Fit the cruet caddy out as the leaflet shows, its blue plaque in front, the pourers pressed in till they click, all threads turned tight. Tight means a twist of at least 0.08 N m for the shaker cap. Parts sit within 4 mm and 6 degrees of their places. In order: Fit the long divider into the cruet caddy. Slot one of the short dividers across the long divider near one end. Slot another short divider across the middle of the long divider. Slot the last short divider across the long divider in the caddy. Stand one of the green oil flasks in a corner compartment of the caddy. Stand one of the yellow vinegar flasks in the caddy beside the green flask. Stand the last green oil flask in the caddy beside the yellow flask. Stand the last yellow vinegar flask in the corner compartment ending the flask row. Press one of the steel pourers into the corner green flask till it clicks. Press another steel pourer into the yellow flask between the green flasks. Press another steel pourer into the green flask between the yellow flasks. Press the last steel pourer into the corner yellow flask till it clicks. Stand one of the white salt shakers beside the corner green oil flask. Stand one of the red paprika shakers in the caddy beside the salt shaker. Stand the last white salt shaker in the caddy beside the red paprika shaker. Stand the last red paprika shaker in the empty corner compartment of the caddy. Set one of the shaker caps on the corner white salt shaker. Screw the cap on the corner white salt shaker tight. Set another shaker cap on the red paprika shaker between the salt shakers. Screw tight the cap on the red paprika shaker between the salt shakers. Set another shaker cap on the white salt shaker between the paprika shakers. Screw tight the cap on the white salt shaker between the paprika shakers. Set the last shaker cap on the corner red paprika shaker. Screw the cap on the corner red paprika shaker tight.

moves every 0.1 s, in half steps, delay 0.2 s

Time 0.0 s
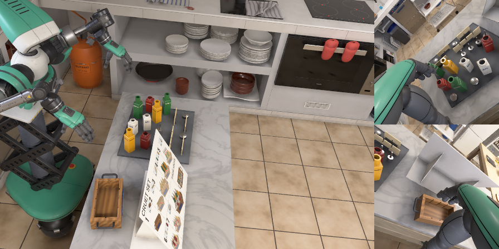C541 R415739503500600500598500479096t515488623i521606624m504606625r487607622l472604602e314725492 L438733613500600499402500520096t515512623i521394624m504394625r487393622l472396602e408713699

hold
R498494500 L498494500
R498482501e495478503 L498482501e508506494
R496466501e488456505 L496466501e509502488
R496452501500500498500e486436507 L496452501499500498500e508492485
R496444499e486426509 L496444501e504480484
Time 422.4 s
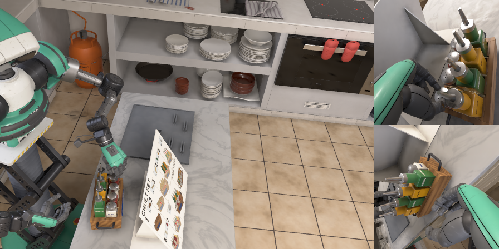C541 R410772446531508595561574474030t515524625i521570625m504569625r488570622l472572609e298725406 L450776484500600501436499577009t515471624i515435625m507457574r490460566l479461559e435740587

L502504500500540502500
L502504500500538500500e507484504
L501504502500538500500t498501500e510476502
L501504502500538500500
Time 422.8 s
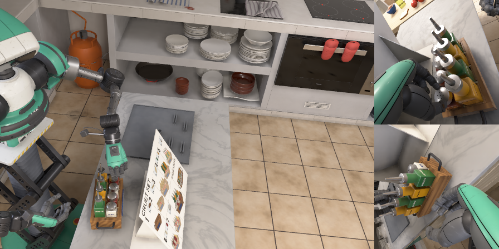C541 R410772446531508595561574474030t515524625i521570625m504569625r488570622l472572609e298725406 L451776484500600500472500596011t516472624i515435625m507457574r490460566l479461560e435737591

L501504502501560502500
L500506500501586502500
L500504500500580502500
L498502500498544501500
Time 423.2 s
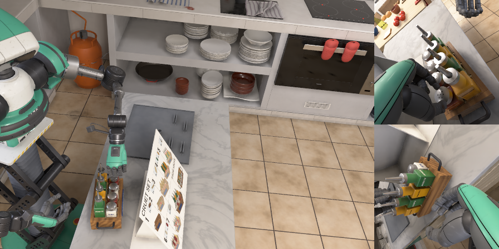C541 R410772446531508595561574474030t515524625i521570625m504569625r488570622l472572609e298725406 L451776484501600501502499600012t515473624i515434626m507457574r490460566l479461560e437733590

Lt500499500
hold
Li501501500
L500500502t500500501i500499500
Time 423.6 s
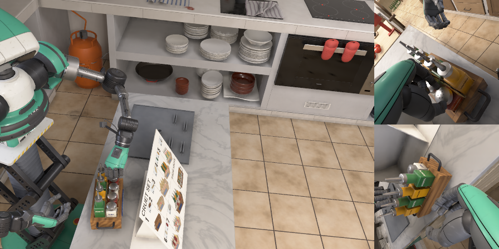C541 R410772446531508595561574474030t515524625i521570625m504569625r488570622l472572609e298725406 L451776484501600499537500593013t514473624i515434625m507457574r490460566l479461560e438733585

L500490500
L500482500502490500500i500499500
L500484500502452500500
L500494502502412499500t501501499e483516535
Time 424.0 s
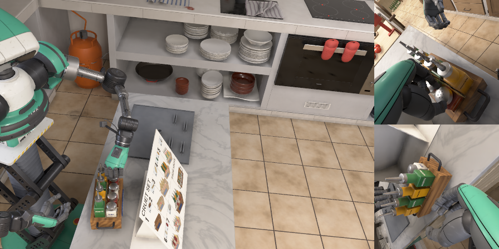C541 R410772446531508595561574474030t515524625i521570625m504569625r488570622l472572609e298725406 L451775484500600500537500593013t514473625i515433626m507457574r490460566l479461560e439733585

L498498501500390498500e471544526
L498498500499384498500t501499499i500502500
L500496498499382498500t500498500
L501500496499384498500
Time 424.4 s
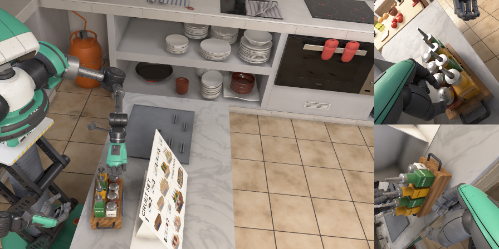C541 R410772446531508595561574474030t515524625i521570625m504569625r488570622l472572609e298725406 L451774484500600502489498599014t515474625i515433626m507457574r490460566l479461560e436736590

L501508496499420498500
L500520498500468498500
L500518502502534499500
L499512504502586500500
